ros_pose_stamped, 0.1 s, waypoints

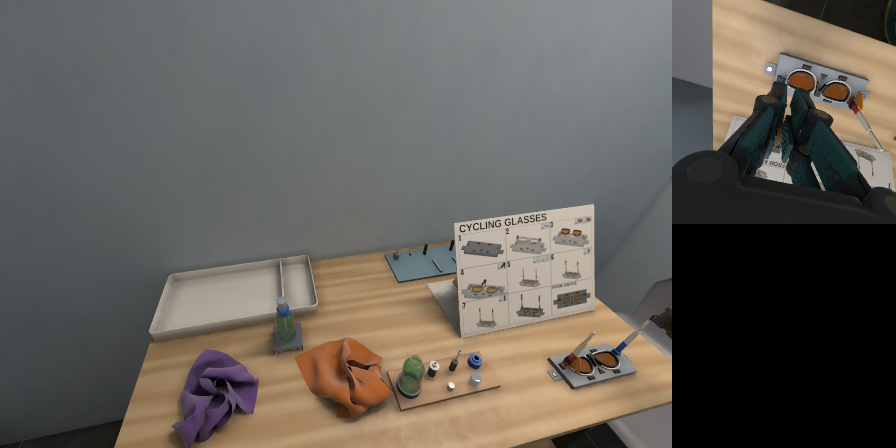R 541 -639 175, 14 4 -99, -28 96 0, 7. Base. Camera 137 7 678, 81 7 -59, 9 -100 0
pose: {position: {x: 0.5413, y: -0.6388, z: 0.1755}, orientation: {x: -0.142, y: 0.987, z: 0.008, w: 0.073}}
gripper: {position: 0.0075}
base: {forward: 0.0000, left: 0.0000, turn_left: 0.000}

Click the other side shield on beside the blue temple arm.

pose: {position: {x: 0.5481, y: -0.6364, z: 0.1687}, orientation: {x: -0.142, y: 0.987, z: 0.008, w: 0.073}}
gripper: {position: 0.0000}
